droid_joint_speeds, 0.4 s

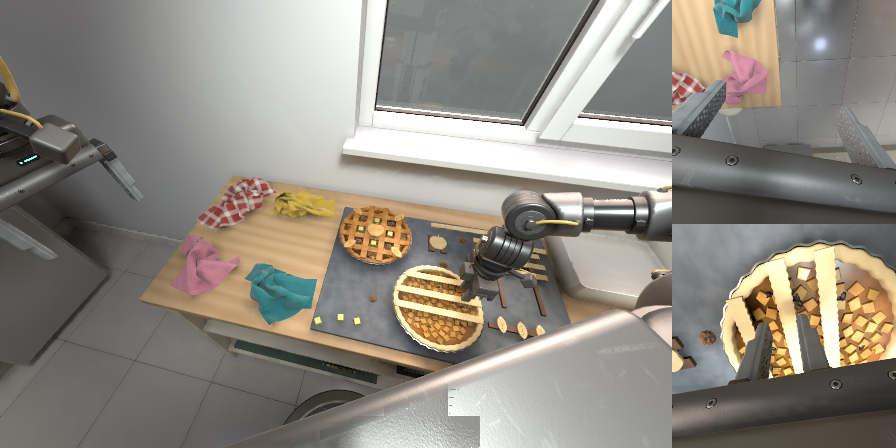R joints 70 74 -102 124 -66 -22 75, 313 -439 94, 0 0 -100, -88 48 0, 26. L joints 142 32 -119 119 -71 38 -143, 437 239 469, 1 0 -100, -70 71 0, 110. Torso joints 820. Base. Head -16 50. Camera 124 -21 731, 62 -18 -77, -28 -96 0

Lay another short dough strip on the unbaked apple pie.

[-0.02, 0.28, 0.12, -0.75, 0.15, 0.45, -0.96, 0.77, 0.00, 0.00, 0.00, 0.00, 0.00, 0.00, 0.00, 0.00, 0.000, 0.000, 0.000, 0.000, 0.00, 0.00]
